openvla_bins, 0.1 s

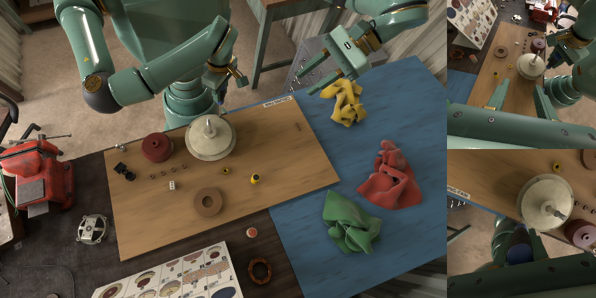R -11 -174 701, -1 38 92, -55 77 -32, 29. L 206 -166 545, -67 48 56, -33 -88 36, 45. Base. Camera 801, 0 -38 -93

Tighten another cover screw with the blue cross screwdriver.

127 128 129 128 140 156 44 128 128 128 128 128 128 105 128 128 128
